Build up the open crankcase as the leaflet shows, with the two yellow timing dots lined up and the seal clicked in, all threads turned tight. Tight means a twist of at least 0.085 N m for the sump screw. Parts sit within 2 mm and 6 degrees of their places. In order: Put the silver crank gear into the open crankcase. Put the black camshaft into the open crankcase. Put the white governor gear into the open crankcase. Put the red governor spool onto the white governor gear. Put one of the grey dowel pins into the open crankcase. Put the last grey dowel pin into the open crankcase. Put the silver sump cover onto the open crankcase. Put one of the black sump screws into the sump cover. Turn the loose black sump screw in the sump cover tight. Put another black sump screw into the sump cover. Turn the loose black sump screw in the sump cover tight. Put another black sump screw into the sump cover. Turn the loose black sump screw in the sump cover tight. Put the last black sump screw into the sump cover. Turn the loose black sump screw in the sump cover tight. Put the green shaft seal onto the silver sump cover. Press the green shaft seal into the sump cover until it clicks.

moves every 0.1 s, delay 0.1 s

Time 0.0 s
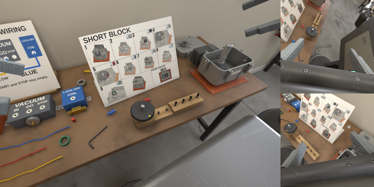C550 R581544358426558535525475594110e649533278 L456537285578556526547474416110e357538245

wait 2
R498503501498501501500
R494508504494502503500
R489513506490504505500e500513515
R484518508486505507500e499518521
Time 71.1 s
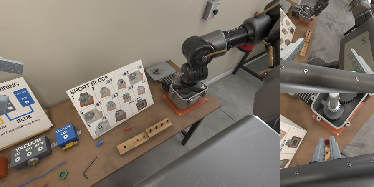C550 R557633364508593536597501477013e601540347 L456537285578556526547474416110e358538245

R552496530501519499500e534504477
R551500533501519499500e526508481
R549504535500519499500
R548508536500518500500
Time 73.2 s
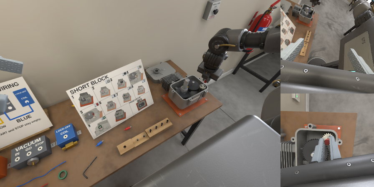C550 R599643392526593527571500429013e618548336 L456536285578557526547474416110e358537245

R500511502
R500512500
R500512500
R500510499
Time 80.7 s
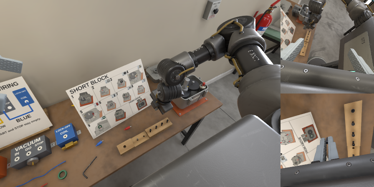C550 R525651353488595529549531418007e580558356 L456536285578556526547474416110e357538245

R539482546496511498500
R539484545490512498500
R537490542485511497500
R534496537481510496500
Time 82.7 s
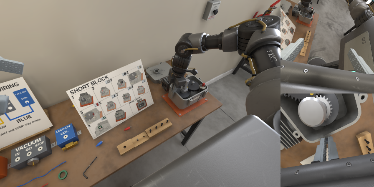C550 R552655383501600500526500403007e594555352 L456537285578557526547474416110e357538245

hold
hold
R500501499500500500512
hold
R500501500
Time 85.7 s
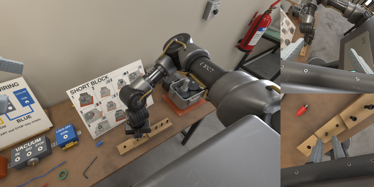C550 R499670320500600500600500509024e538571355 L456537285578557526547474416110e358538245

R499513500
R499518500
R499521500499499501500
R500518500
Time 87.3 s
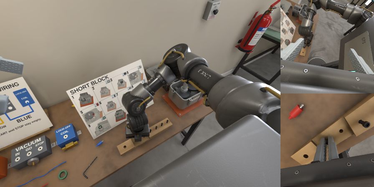C550 R499681320500600500600500509007e539579353 L456537285578556526547474416110e358538245

R504474503501502500500
R509466507502504501500
R521463517506508503500e522468510
R533464527509513504500
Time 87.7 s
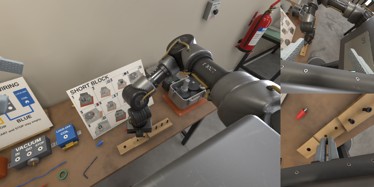C550 R502669322498600503600502505007e542572356 L456537285578556526547474416110e358538245

R542468532510516505500
R546474534510516505500
R547478535510517505500
R548480535509517504500e564483494
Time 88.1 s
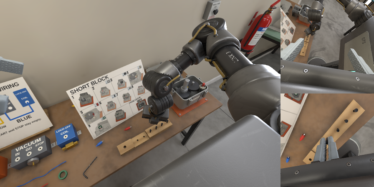C550 R520656336493598519598510483007e562560359 L456537285578556526547474416110e357538245

R548481533507517503500e565482488
R549481532505517503500e566484481
R550482531504517502500e565487476
R552483530502517501500e562490471
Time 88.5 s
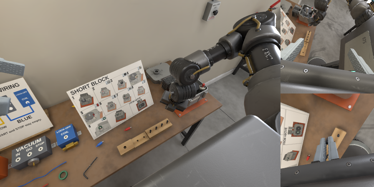C550 R541647350494595530590518460007e591552353 L456537285578556526547474416110e357537245

R551481531502517500500e555489468
R551483529501516500500
R551484532501516500500
R549487533500517501500
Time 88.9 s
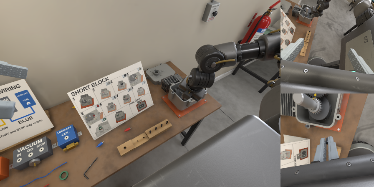C550 R563643363501595532577520439007e615551339 L456540285578557526547474416110e357540245

R546488538498517502500
R543493541496517503500
R539498544494517504500
R534502546492517505500
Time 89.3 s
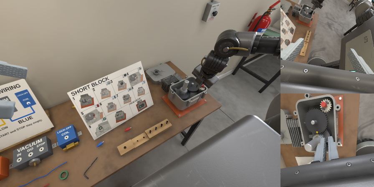C550 R583638380505596527558519421007e626551329 L456539285578557526547474416110e357540245

R528506547490516505500
R524509547489515505500
R519511542490513503500e457502534
R514514534491511502500e450503534
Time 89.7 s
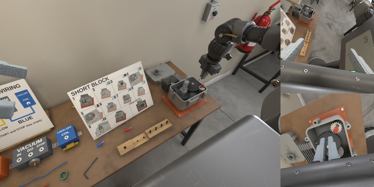C550 R595641399501599510536509407007e617551337 L456539285578557526547474416110e357539245

R510513528493508501500
R505510519496505501500
R503510509
R502506502500501500500
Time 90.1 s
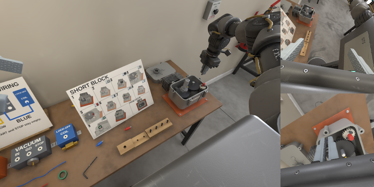C550 R600644409499600501526501403007e598552349 L456536285578557526547474416110e358537245

hold
hold
R499500500
hold
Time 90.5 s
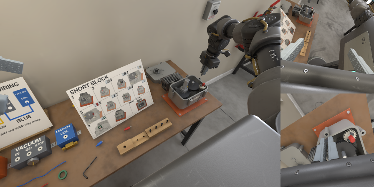C550 R600645410499600501526501403007e596553351 L456536285578557526547474416110e357537245

hold
R499500500
R499500500499500500500
hold
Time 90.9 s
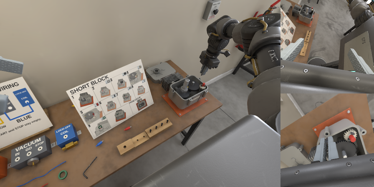C550 R599645410499600501526501403007e596553351 L456536285578557526547474416110e358537245

R500500500
hold
hold
R501504500
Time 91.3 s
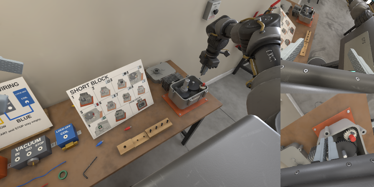C550 R599645410499600500526500403007e595554351 L456537285578556526547474416110e358537245

R501509500
R500513501500499499500
R499516501
R499516500
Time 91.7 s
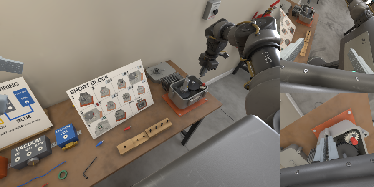C550 R599649410500600500526500404007e594556352 L456536285578557526547474416110e357537245

R500512500
R501509500
R500509499
R500505499
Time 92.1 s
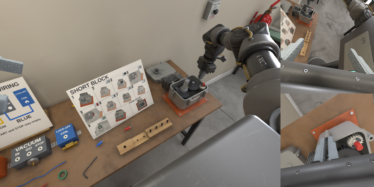C550 R599655410500600501526501404007e592560352 L456536285578557526547474416110e358537245

R500502499
hold
hold
R500502499500500500512
hold
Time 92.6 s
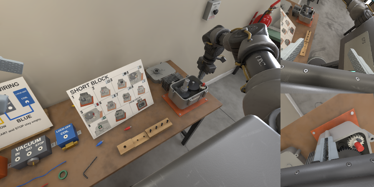C550 R599655410500600501526501404007e592561352 L456537285578556526547474416110e358537245

hold
hold
hold
R500494500
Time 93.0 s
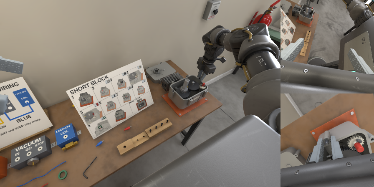C550 R599656410500600501526501404019e592561352 L456536285578557526547474416110e357537245

R501488500500501500540
R506479499505506499540
R513470498511512497533
R522460495517521496500
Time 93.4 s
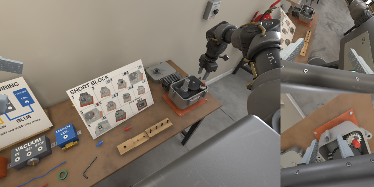C550 R601649410502600506520505402054e597557350 L456537285578556526547474416110e358537245

R530453492519529497500
R534451490518532500500
R533454490514531503500
R527461491510527504500
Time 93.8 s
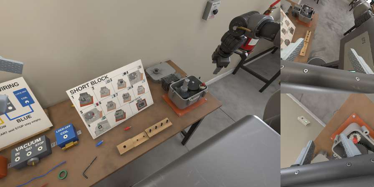C550 R614629407512595529480531407066e622549334 L456536285578557526547474416110e357538246

R520470493508521504500
R514484496505514503500
R508497497503508501500
R504502499501504500500
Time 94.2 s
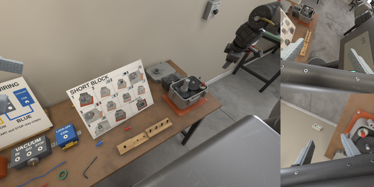C550 R622619404516592535454539420066e631548324 L456536285578556526547474416110e357538245

hold
hold
hold
hold
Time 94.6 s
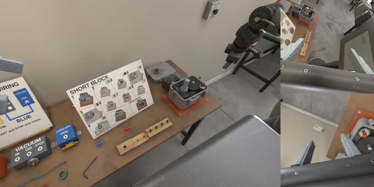C550 R623619404517592535452539421066e631549323 L456536285578557526547474416110e358537245

hold
hold
R501500499
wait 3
B501500502
